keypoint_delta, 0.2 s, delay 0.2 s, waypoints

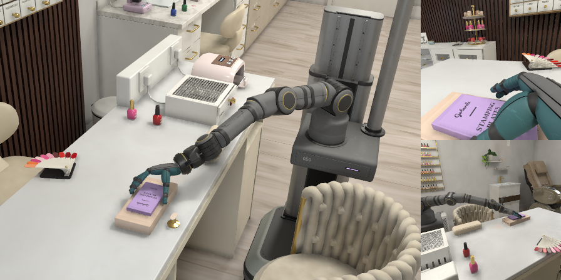R -112 860 1165, -30 62 -72, -95 -10 30, 81, tips 13 -10 103, 18 89 104, 3 89 105. Camera 906, 3 50 87, 100 -7 0

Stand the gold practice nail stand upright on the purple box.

R501499500497499499498499501t500500500i500500500m500501500
